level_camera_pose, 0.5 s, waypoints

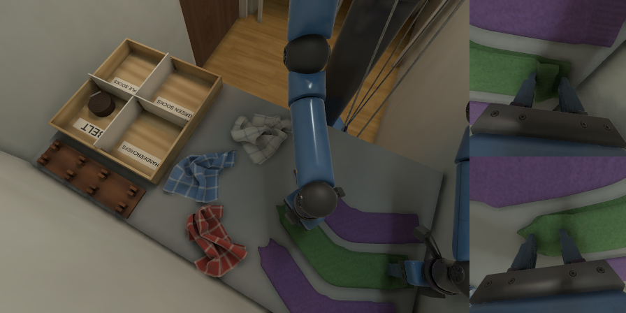R 149 710 100, 0 100 0, 55 0 -84, 42. L 413 709 -48, 0 100 0, 100 0 -6, 42. Base. Camera 731, -4 93 37, 100 4 0
R537678275500600500555500416042 L603677238500600500600500494042 B500500500

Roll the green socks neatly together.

R537671276 L603666241500600500600500494042
